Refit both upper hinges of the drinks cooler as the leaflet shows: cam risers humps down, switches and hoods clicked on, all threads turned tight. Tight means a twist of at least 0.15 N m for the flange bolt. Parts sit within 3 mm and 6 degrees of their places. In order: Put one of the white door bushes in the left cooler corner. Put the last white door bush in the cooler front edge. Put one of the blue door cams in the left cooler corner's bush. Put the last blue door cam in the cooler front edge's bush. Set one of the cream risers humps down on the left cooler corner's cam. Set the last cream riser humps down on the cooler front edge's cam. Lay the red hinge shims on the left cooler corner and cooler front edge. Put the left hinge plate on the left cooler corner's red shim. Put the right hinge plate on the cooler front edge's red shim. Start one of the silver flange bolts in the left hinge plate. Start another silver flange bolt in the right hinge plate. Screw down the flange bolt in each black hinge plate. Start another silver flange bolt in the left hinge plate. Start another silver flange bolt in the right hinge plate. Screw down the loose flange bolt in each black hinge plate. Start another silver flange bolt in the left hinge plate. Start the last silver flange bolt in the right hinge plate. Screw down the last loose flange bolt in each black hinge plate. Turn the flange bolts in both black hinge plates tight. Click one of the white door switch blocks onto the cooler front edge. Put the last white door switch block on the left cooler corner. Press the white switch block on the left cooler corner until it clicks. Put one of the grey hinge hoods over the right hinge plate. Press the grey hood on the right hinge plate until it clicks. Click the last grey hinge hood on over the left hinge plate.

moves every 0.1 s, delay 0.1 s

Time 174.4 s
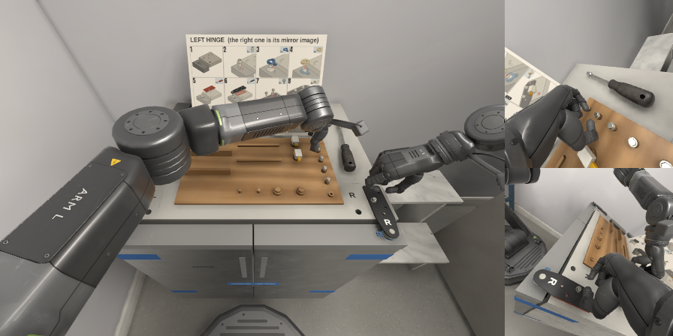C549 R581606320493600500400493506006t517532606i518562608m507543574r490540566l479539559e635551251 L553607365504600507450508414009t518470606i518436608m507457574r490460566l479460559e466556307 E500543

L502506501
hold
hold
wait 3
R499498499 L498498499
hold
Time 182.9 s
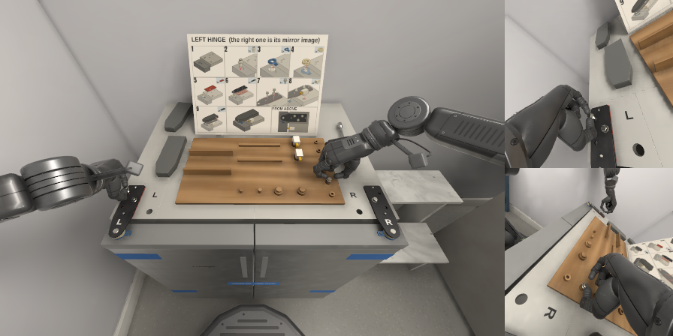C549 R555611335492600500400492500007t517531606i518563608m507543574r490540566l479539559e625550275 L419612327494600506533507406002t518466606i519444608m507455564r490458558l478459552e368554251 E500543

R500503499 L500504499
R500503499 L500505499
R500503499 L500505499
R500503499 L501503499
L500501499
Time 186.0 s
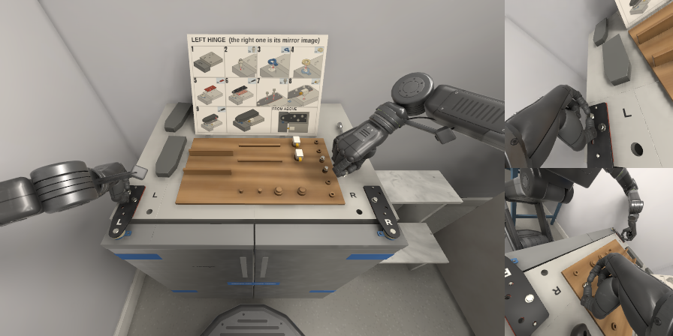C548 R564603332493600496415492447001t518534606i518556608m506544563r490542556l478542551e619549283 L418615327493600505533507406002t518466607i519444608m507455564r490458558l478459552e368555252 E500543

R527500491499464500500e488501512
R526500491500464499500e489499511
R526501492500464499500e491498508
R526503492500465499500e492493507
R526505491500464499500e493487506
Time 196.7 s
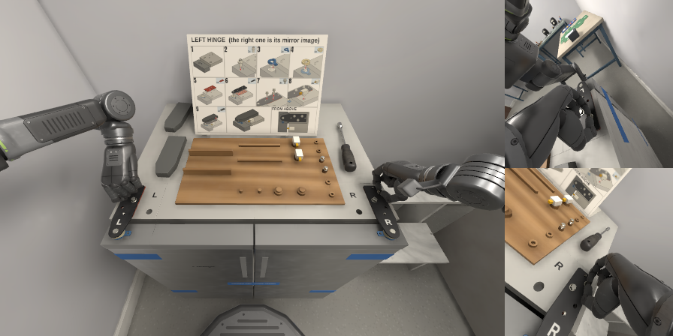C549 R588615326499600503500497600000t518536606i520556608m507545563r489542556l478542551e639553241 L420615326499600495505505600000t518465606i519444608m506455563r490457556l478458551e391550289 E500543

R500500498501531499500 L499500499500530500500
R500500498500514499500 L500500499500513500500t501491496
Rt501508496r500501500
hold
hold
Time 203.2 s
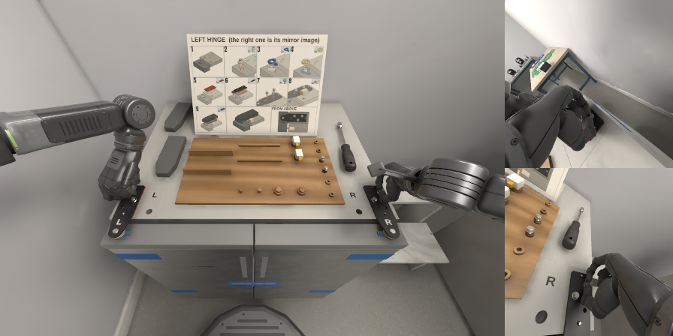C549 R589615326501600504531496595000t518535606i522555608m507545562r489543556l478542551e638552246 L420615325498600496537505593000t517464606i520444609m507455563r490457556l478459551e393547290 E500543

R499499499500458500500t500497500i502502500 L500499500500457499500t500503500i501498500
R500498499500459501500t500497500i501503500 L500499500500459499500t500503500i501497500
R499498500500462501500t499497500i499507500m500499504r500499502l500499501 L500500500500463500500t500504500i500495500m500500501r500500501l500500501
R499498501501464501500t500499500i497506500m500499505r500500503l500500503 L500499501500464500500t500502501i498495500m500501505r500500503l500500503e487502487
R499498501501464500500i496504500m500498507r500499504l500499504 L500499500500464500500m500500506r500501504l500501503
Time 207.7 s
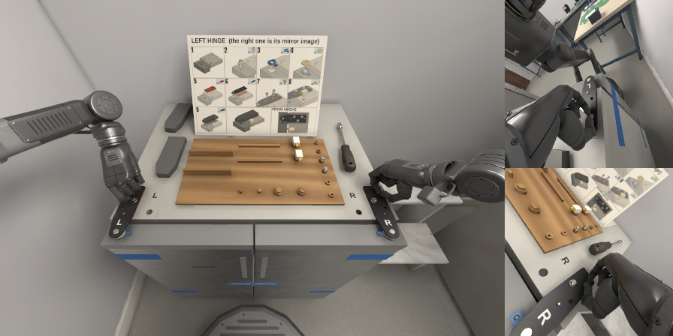C548 R588616327499600503465497594000t517535606i519555608m506545563r490542556l478542551e639553238 L420616326501600496470504595000t517464606i518444608m507455563r490458556l478459551e388551286 E500543

R500501497500542500500 L498500498500541500500
R500501497500545500500e494498530 L498500498500544500500e511485509
R500501497501534500500 L498500498500533500500
R500501498501518500500 L499500499500517500500
hold
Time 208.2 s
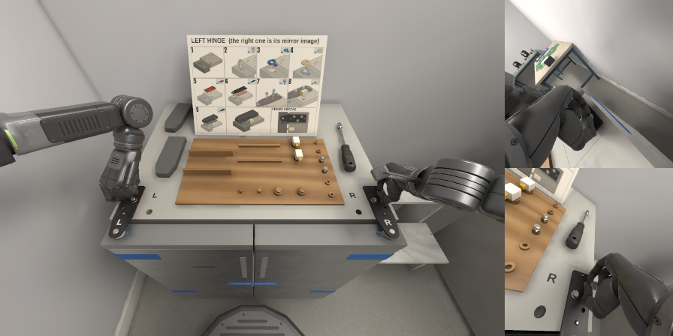C548 R588616326501600504530496595000t517535606i519555608m506545563r490542556l478542551e637553247 L420616326498600496536505593000t517464606i519444608m507455563r490458556l479459551e393547290 E500543

L499500499
hold
R499500498t501506498i501493496r500501500 Lt501495497i501506497
Rt500501499i500498499r500501500 L499499499t500499499i500501499
R499499498500495500500t500499500i500501500r500499500 L499498499500494500500t500501500i500499500
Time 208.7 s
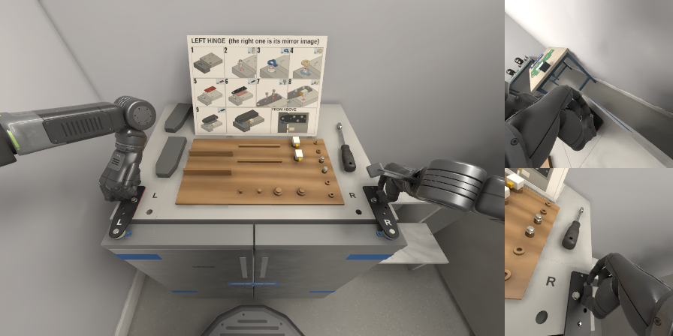C548 R588616326501600504534496594000t517535606i519555608m506545563r490542556l478542551e637553248 L420616326498600496540505592000t517464606i519444608m507455563r490458556l478459551e393546290 E500543

R499499499499479500500t500498500i500502500r500499500 L499498500500478500500t500501500i500498500e497500497
R499499499499464500500t500497500i500502500 L500498500501463499500t500502500i500497500
R500499499500457501500t500497500i500503500 L500498500501457499500t500503501i499497500
R499498499501460501500t500497500i500504500 L500499500500460500500t500503500i499495500m500501503r500501502l500501501e489505490
R499498500501463501500t500499500 L500500500500462500500m500501506l501503503
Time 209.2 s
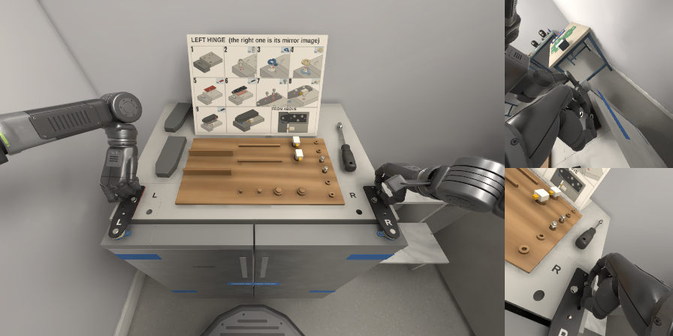C548 R588616326500600503487497599005t517532606i518559609m506545563r490542556l478542551e639553238 L420615326500600496493504600005t517467606i518441608m507455563r490458556l478459551e390548287 E500543

R499498501501464501500i499502499 L500499501500464500500m500500507r500501506l500502505
R500498501501464500500i499502499m500499504r500500503l500499503 L499499500500464499500m500500506r500501504e484501483
R499498500501463500500m500500506r500499504 L499499500500464499500t500500501m499500506
R499498500500463500500i500501500m500500506l501498506 L499499500501464500500r500500502l501500502
R498499500500461500500m500500506r500499506l501500504 L499499500500462500500r500500502
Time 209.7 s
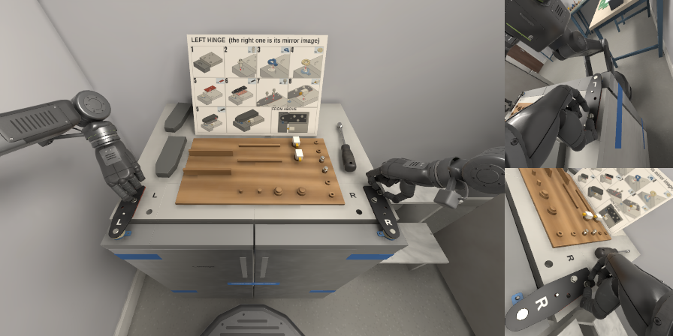C548 R588615326498600503437497577007t517531606i518562608m506544566r490541559l478541553e639553239 L420615326502600496440505580007t517469606i518437608m507456571r490460562l478461556e384549281 E500543

R498499499500456500500m500500502 L499499500500457500500m500500501r500500502l501500502e477500466
R497499499500450501500t500500501m500500502r500500504l500500502 L499499500500451500500r500500502l500500502
R497499499500444501500m500500502r500500502 L498500499501445500500r500500502
R497500499500440501500t500501500i500498500m500499504r500500502l501499503e479501554 L498500499501441500500t500498500i500502500r500500502l500500502e476501445
R498500498500443500500t500505500i500495500m500499503l501499502 L498500499501444500500t501495500i501505500
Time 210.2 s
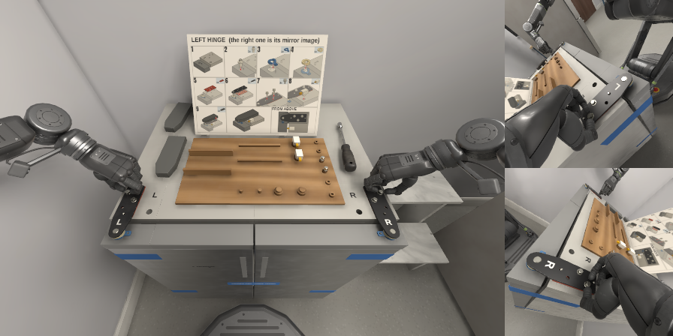C549 R587615326496600500400496509007t517531606i518563608m506544571r490540565l478540558e635554256 L420615327503600499401504513007t517469607i518437608m506457574r490460565l478461559e372550263 E500543

R499499498500449500500 L499500499501450499500
R500501498500454499500i500495500 L499501498500455500500t500497500i501505500
R500501498500459499500t500498500i500495500e479498531 L500499499500459500500i500503500
R500500498500463499500i501495500 L500499499500463500500t500501498i500503498l500500499
R500500498500465499500t500499499i500499499 L500499498500465500500t501496496i501505496m500500497r500500497l501500498
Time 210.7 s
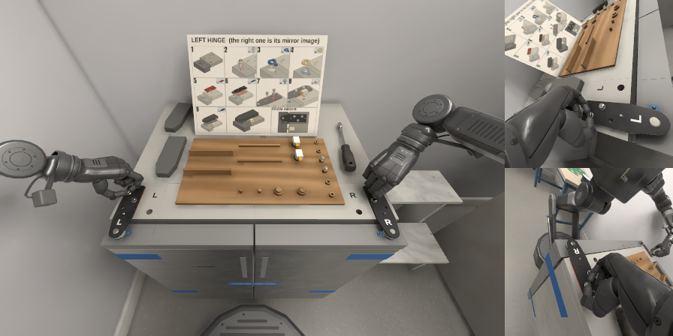C548 R587616326497600496433495426002t517533607i518556608m506543574r490540566l479539560e622554279 L419616327502600502430503429001t517465607i518442609m506457574r490460566l478461560e366551242 E500543

R500500499500465499500t501504498i501497497m500500498r500500498l500500499 L500499498500465500500t502492495i502508495l501500497
R501500499500464500500t501505498i501497497m500500497r500500497l500500497e485497517 L500499498500464500500t502493496m500500497r500500497
R501499498500464500500t501505498i501495498l501500497 L500499498500464500500t501493497i501509495m500500497r500500497l501500497
R501499498500465499500t500505498m500500497r500500497e488489512 L500499498500464500500i501510495m500500497r500500497
R501500499500481499500t500506498i501494498m500500497r500500497l501501497 L500498499501480500500m500500497l501499498
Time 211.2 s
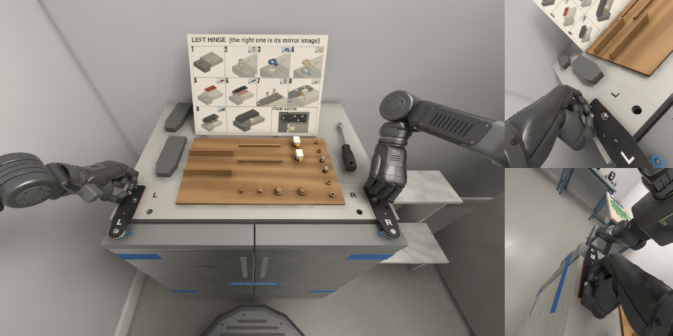C549 R587615325499600495483495402000t518534606i519555607m506543572r490540564l479539557e617553285 L419616327501600503477503403000t517464605i519442608m506457570r490460563l479461557e366552240 E500543

R500500500500504500500i501493497m500500497e499493500 L500499500501502501500m500500497r500500497l500500498
R500500500501523500500t500507497m500500497r500500497 L500500500500522501500
R500500500501532500500i501492496m500500497r500500497l500500498 L500500500499532500500t502492497m500500497r500499497l500500498
R501501500500535500500t501508496i502491495m500500497l500500498 L500500500500535500500
R501501500500536501500t501509495m500500497r500501497l500500498 L500500500500535500500
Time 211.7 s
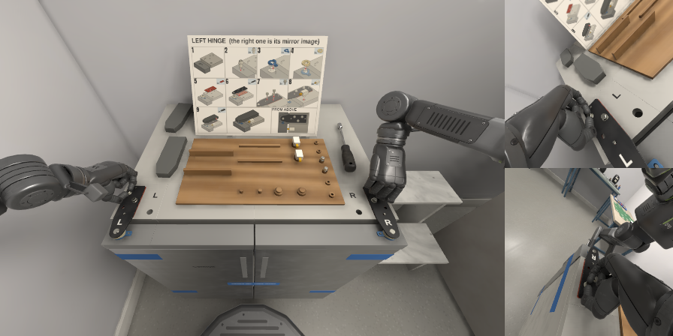C548 R587616325500600496476496403000t517535606i519555608m507543567r490540560l479540554e617551285 L419616327501600503470504405000t518465605i519443608m506457566r490460559l479461553e365552240 E500543

R501501500500536500500m500500497l500501498e516501482 L500500499500535500500m500499498r500499498l500499499
R501501500500537500500m500501498 L501500499500536500500
R502500500500538500500r500501499 L501500499500538500500
R502500500500542500500 L501500499500542500500i502510494m500499499r499498499l500499499
R502501499500549500500 L501500499500549500500e510504536
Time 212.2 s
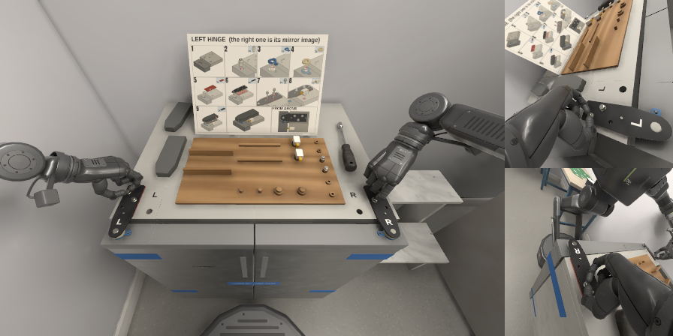C549 R587615326498600497424496436000t517535606i522555608m507544563r490541557l479541551e625552275 L419615327503600502421504439000t518464606i518442608m506456563r490458556l478460552e366552245 E500543

R502501499500555500500t502509496m500501499r499501499l500501500 L501500498500555500500
R503501499500558500500 L501500498500559500500
R503501498501558500500 L501500498500558500500e523502550
R503501498501555500500 L500500497500554500500
R502501497501550501500 L500500497500549500500
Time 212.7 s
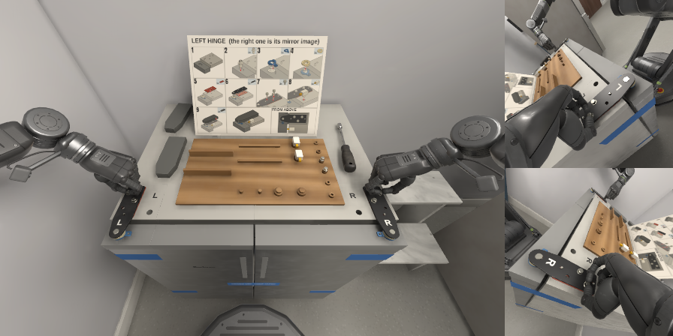C548 R587616327497600501405497531000t518535606i522555608m506545563r490542556l478542551e637553249 L420616327504600498407505535001t518464606i519442609m506455562r490457556l478459551e376554270 E500543

R501501497500544501500 L499500497500544500500e523496534
R501501497500539500500 L499500497500539501500
R501501497500537500500 L499500497500536501500
R500501496500536500500 L498500498500536501500e517496519
R500501496500536500500 L498500498500536500500
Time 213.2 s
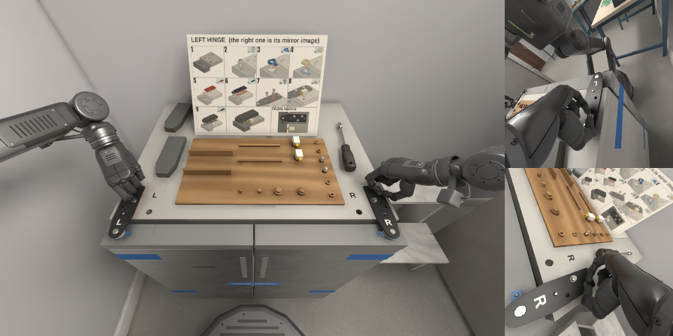C549 R588615327498600503443497582000t518535606i522555608m506545562r490542556l478542551e639553239 L420616326503600496447505585001t517464606i519443609m506455562r490457556l478459551e384553282 E500543

R500501496500536500500 L498500498501536501500
R499501497500538500500 L498500498501537500500
R499501497500542499500t503509496i499490494r500501500 L498500498501542500500e511490510
R499501497500545499500e494497532 L497500498500544500500e511483509
R499501498501535500500 L497500499500534501500
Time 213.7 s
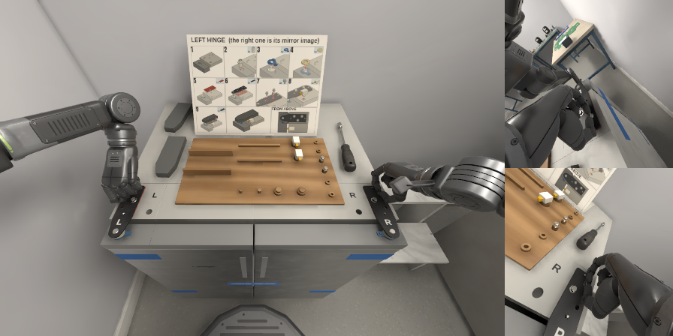C548 R588615326500600503504497600000t518535606i522555608m506545562r490542556l478542551e639554241 L420616326500600495510505599001t517465606i519443608m506455562r490457556l478459551e391550289 E500543

L498500499
L498500499501504500500t502491496i502510494
R498500499499501499500
hold
hold
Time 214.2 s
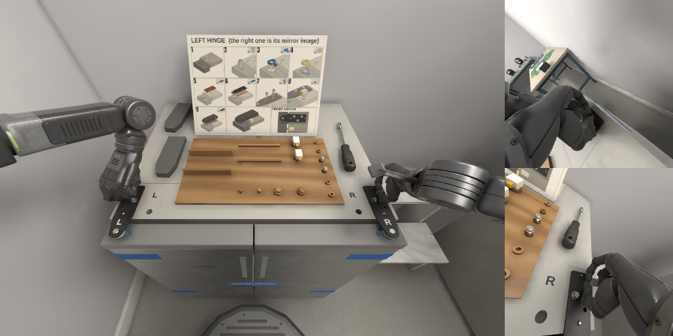C548 R589616326501600504535496594000t518535606i523555608m506545562r490543556l478542551e637553248 L420616326498600496540505591000t517465606i521445608m506455562r490457556l478459551e393547290 E500543

Rt502506497i498493495 L498499500t502494498i499506496
R498499499500496500500t500501499i499498499 L498499500500496500500t501499499i500501499
R498499499500482500500t500499500i500501500 L498498501500481500500t500501500i500499500
R498499499500466500500t500498500 L499499501501465500500t500502500i501498500e495503496
R498499499500458500500t500497500i501502500 L499499500501457500500t500503500i500498500
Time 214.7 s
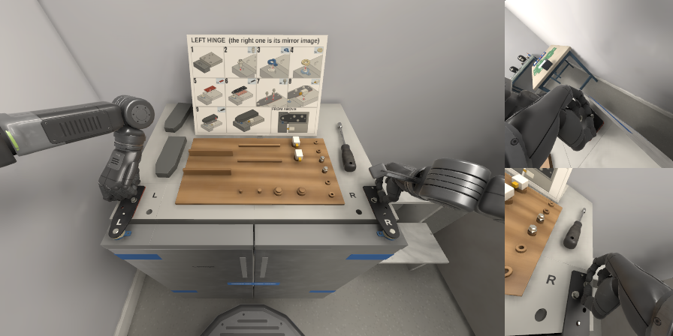C548 R588616326500600503520497598001t518535606i522556608m506545562r490543556l478542551e638553243 L420615326498600495525505597001t517465606i521444608m506455562r490457556l478459551e392548289 E500543

R499498499500459500500t500497500i501503500 L500499500501458500500t500503500i500497500
R500498500501462500500t500497500i500507500m500499503r500499502l500499502 L500499500500462499500t500503500i499495500m500501503r500501502l500501501
R500498501501464501500t500499500i499505500m500499505l501498502 L500499500500464499500t500501500i498495500m500501506r501503503l501503503e487503488
R500499501501464501500i498503500m500498507r500498506l500499502 L499499500500465500500r500501505l501502505
R499498501501463500500i497501500m500499507l501498503 L499499501501464500500i498499500m500500506r500501503
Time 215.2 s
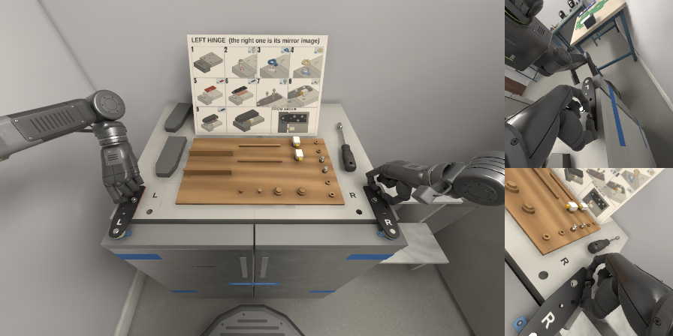C548 R588616326498600503460497592007t518531606i523562608m506544565r490542558l478541553e639553237 L420615326501600495464505593007t517469606i520439608m506456565r490458557l478460552e387550285 E500543

R499499499500463500500t500501501i497500500m500500506l501499506 L499500500501463500500t501500500m500500506r499499505
R498498499500461500500m500500504r500500502l501499505 L499499500500462500500r500501505l500499503e481500475
R498499499500456500500i498500500r500500502 L499499500500458500500m500500503r500501505
R498498500500451501500m500500501r500500502l500500502 L499499500501453500500l500500502
R497500499500446501500m500500501r500500502l500500501 L498500499501446500500m500500501l500500502e474501454
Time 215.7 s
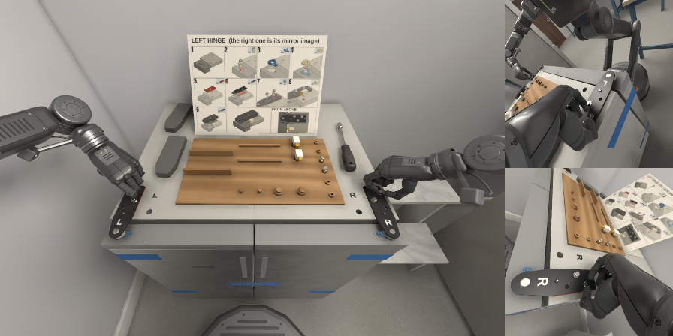C548 R588616326497600501408497540006t518532607i519562608m506543573r490541564l479539559e637553250 L420616327503600497410504544007t518468606i518438608m506456573r490460565l478460558e375551269 E500543

R497499498500441501500i500499500r500500502 L498500499501441500500
R498500498500442500500t499505500i500495500e477502550 L498500499500442499500t500495500i500505500l501500501
R499500498500448500500 L499500499501449499500
R499500499500453500500i501495500 L499500499501454500500
R499501498500457499500t500498499i501495500e478499533 L500500498501458500500i500499500
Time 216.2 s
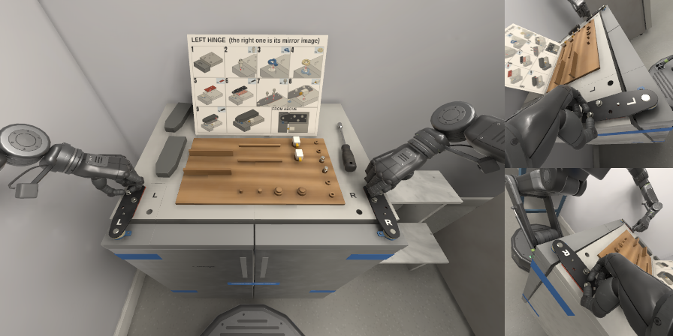C548 R587616326496600498410495457002t517534607i518559608m507543574r490541566l479539560e629554269 L419616327504600501408503460002t518465606i518441608m506456574r490460566l479461560e368551250 E500543

R499500498500462499500i500495500 L500500498500462500500t500501499i500502499
R500500498500464499500t500499499i500499499 L500500498500464500500t501499499i501504498m500500498r500500498l500500498
R500500499501464499500t500505498i500498498m500500499r500500499l500500499 L500499499500464500500m500500497r500500497
R501501499501464499500t501509496i501495496m500500497r500500497l501500497e485496517 L500499498500464500500t501497499i501506498m500500497l500500497
R501500498500464500500i501494496 L500499498500464500500t501496498m500500497r500500497
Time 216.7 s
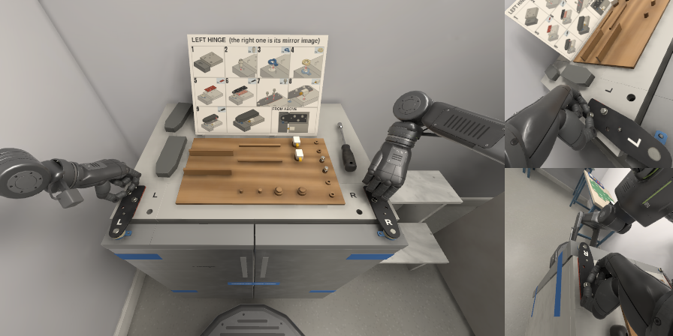C548 R587616325498600496458496409001t518533606i519556608m507543574r490541566l479539559e620554282 L419616327502600503453503412001t517465606i519442608m506456572r490460565l479460558e365552240 E500543

R501500498500464500500i501493497m500500497r500500497e487490514 L499500498500463500500t501496498i501507497m500500497r500500497l500500498
Rt500505498m500500497r500500497l501500497 L499499499501477500500t500495498m500500497l500499498
R501500499500502499500t500504499i501494498m500500497 L500499500501500500500t501494498i502508496m500500497r500499497l501499498
R501500500500522499500t499505498i501494497m500500497r500500497e505499495 L500500500500521500500t501493497m500500497l501499498
R501500500500532500500t500506498i502493496m500500497r500501497l500500498 L501500500499531500500t501492497i502509495m500500497r500499498l500499498
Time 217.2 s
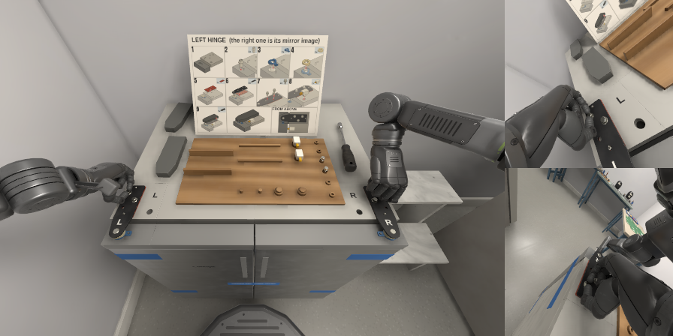C548 R587616325500600496494496400000t518535606i519555608m507543569r490540561l479539555e616551286 L419616327501600504488504401000t518464605i519443608m506456567r490460560l479460554e366553240 E500543

R501500500500536500500t501508497i502492495m500500497l500500498 L501500499500535500500t501492496i501510494m500500497r500499498l500500498
R501501500500537500500t501509496i502491494m500500497r500501497l500501498 L501500499500536500500
R501501500500537500500m500500497e515501483 L501500499500536500500m500499498r500499498l500499498
R501501500501537500500m500501498r500501498l500501499 L500500499500536500500
R502500499501537500500m500501498l500501499 L501499499500537500500
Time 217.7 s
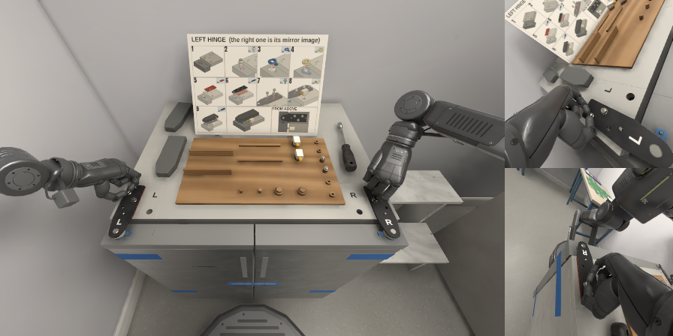C548 R587616326498600496438496421000t518535606i520555608m507544564r490541557l479540552e623552278 L419616327503600502434504425000t518464605i518443608m506456563r490458557l478459552e366552242 E500543

R502500499500541500500 L501499499500541500500r499499499
R502501499500547501500m500501499r499501499l500501499 L501499499500546500500
R502501499500553501500 L501500498500552500500
R503501499500558500500 L501500498500557500500
R503501498500559500500 L500499497500558500500
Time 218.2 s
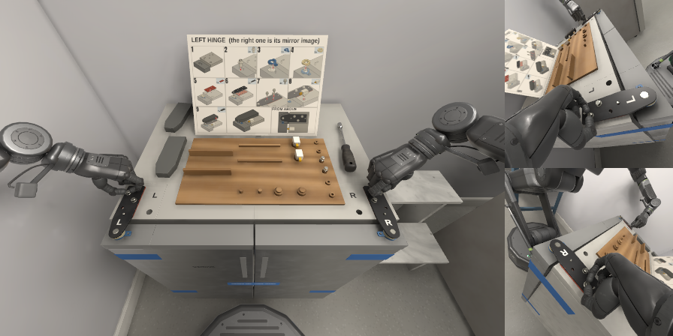C548 R587616326497600499403496477000t517535606i520555608m507545562r490542556l478541551e631553264 L420616327504600500402504483000t518464605i518442608m506455563r489457556l478458551e369552255 E500543

R502500498500556500500 L500499497499555500500e525502548
R502500497500551501500 L500499497499551500500
R501500497501546501500 L499499497499546500500e524494535
R501501497501541501500 L499499497500540500500
R500501497500537500500t502508497 L498500497500536501500
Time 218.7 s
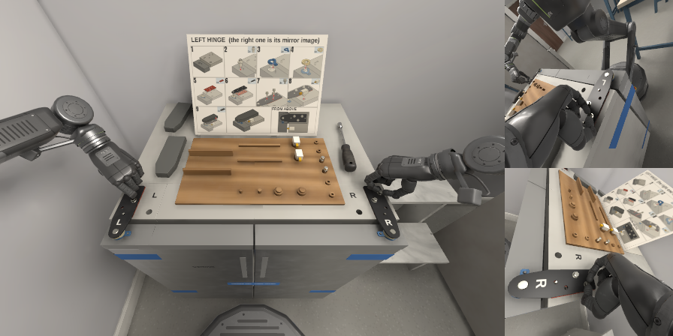C549 R588616326498600502427497568000t517535606i520556608m507545562r490543556l478541551e639553240 L420616326503600497431505572000t518464606i518443608m506455563r489457556l478458551e382552279 E500543

R500501497500537500500 L498500498500536501500e517496519
R500501497500537500500 L498500498500536501500
R499501496500537501500 L498500498500536501500
R499501497500538501500 L498500498500537501500
R498500497500541500500 L497500498500540500500e512495512
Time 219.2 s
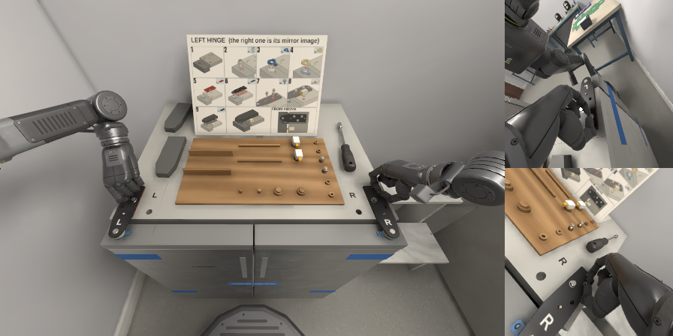C548 R588616326499600503480497598000t518536606i520556608m507545562r490543556l478541551e639554239 L420616326501600496486504599000t517464606i519444608m506455563r489457556l478458551e389551287 E500543

R498500497500545500500e495497529 L497500498500544500500e511485509
R498500498501537500500 L497500498500536500500
R498500498501521500500 L498500499500519501500
hold
L498500499500501500500
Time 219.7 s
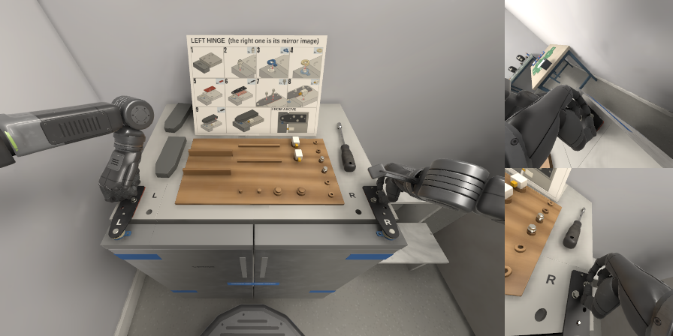C548 R589616326501600504534496594000t518535606i520556608m507545562r490543556l478541551e637553248 L420616326498600496539504592000t517464606i519444608m506455563r489457556l478458551e393547290 E500543

hold
hold
R498499499t501505498i501492495 L498499499t501494497i502507496
R498498499500497500500t500502499i500497498 L498498500500496500500t500498499i500502499
R498498499500482500500t500499500i500501500 L498498500500481500500t500501500i500499500e498499498
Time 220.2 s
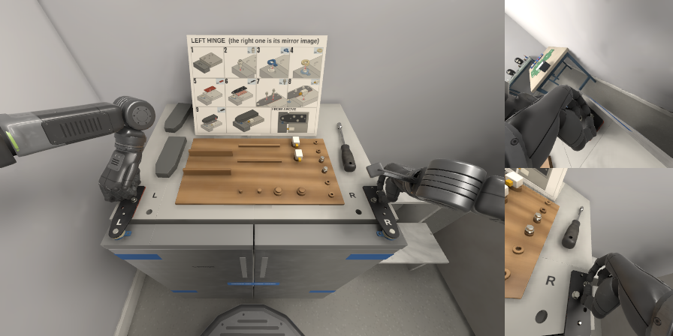C548 R589616326501600504535496594000t519535606i521556608m507545562r490543556l478541551e637553248 L420616326498600496540505592000t517464606i519444608m506455563r489457556l478458551e393547290 E500543

R498499500500465501500t500498500i499502500 L498498500501464500500t500502500i499498500
R498499499500457501500t500497500i499503500 L499498500501456501500i500498500
R499498499500459501500t500497500i500503500 L500499500500458500500t500503501i499497500e490503491
R500498500501462500500t500497500i500503500 L500499501500462500500t500503500i499495500m500501503r500501502l500501502
R500498501501464500500t500499500i500503500m500500501 L500499501500464500500t500502500m500501507r501503504l500501503
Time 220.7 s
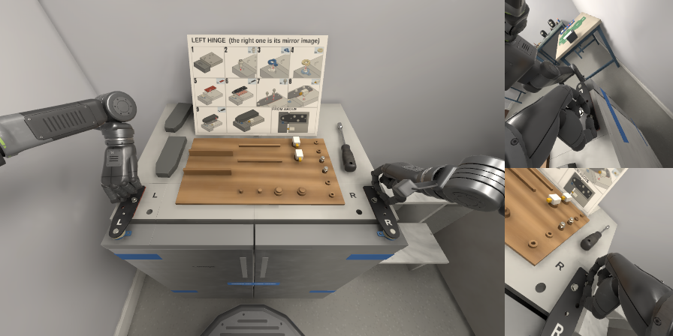C548 R588616326499600502476498597005t518532606i520559608m507545562r490543556l478541551e639553238 L420615326500600495481505598004t517467606i518441608m506455563r489457556l478458551e389548286 E500543

R500498501501464500500i499503500m500499505r500498503l501498503 L500499500500465500500m500502508r500502506l501502505
R499498500501464501500i498502500m500499506r500498506l500498505 L499499500500464500500m500501507r500501504l500501503
R499499500500463501500t499500500m500500506r500499505l500499504 L499500500501464500500t500500501m500500505l501502504e481501477
R498499499500461500500m500500506r500500503l500499506 L499500500501462500500m500500502r500500502
R497498500500456500500m500499505r500500502 L499499500501457499500m500499502l501501503
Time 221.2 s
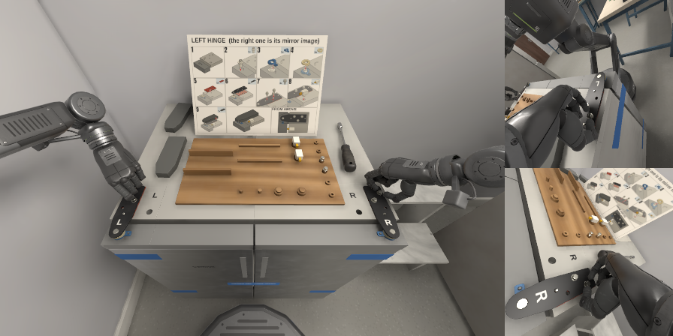C548 R588616326497600502428497570006t518532606i518562608m507544568r490541561l478539555e639553241 L420615327502600496431504572007t517469606i518437608m506457572r490460562l478460556e382550279 E500543

R497499499500451500500m500499504r500500502 L498499500500452499500r500500502e475500459
R497499499500445501500r500500502 L498499499500446500500r500500502
R498500498500440501500i500499500r500500503 L498500499500441500500t500499500i500501500r500500502l500500501
R499500498500442501500t500504500i500495500e476501552 L498500499501443500500t500495500i500505500
R499500498500449500500 L499500499501449500500
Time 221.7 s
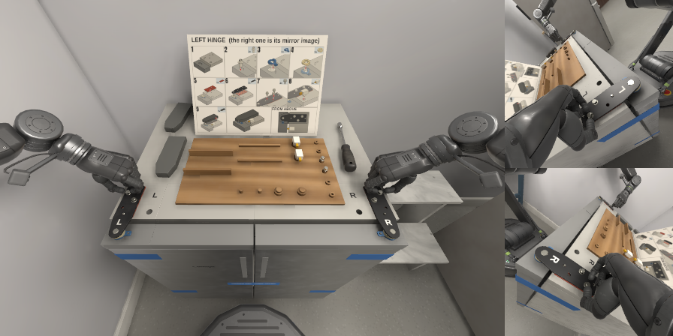C548 R587616326496600499401496490006t517532606i518562608m507543574r490541564l478539559e633554261 L420616327503600499400503494007t517468607i518437608m506456574r490460565l479461559e370550259 E500543

R499500499501454499500i500495500 L500500499501454500500i500505500
R500501498500459499500t500498500i501495500 L500500498500459500500i500500499
R500500498500462499500i501495500e481498526 L500500498500462499500t501502499i501502499
R500500498500464499500t500499500i500499500 L500500498500465500500t501499498i501504498m500500498r500500499l501500499
R500500499500464499500t500504498i500498498m500500499r500500499l501501499 L500499498500465500500i501505498m500500497r500500497l501500497
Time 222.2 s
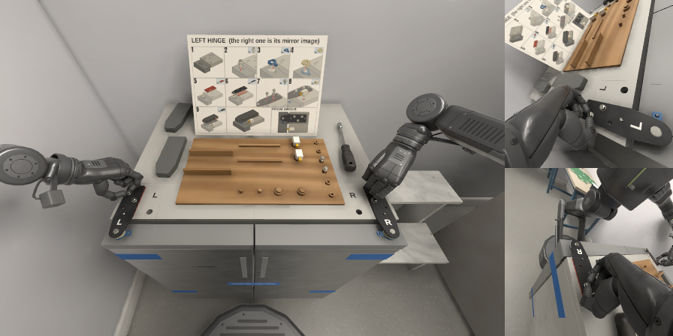C548 R587616326497600496437495423002t518533606i519556608m507543574r490541565l478539559e623555278 L419616327503600502433503425001t517465607i518441608m506456574r490460566l478461560e366552242 E500543

R501500499500465499500t500504499m500500497r500500498l501501498 L499499499500465500500t501496498i501506497
R501500499500464500500t500504499i500497498r500500497e487496514 L499499499500464500500i501507497m500500497r500500497
R500500498500464500500m500500497r500500497l500500498e488489512 L499499498500463501500m500500497r500500497l500500498
R500500498t500503499i501495498m500500497r500500497l500500498 L499499499501477500500t500496499m500500497l500499498
R500500499500501500500t500504499m500500497r500500497l500500498e499494501 L500499500501500500500t500495498i501506497m500500497r500499498l500499498
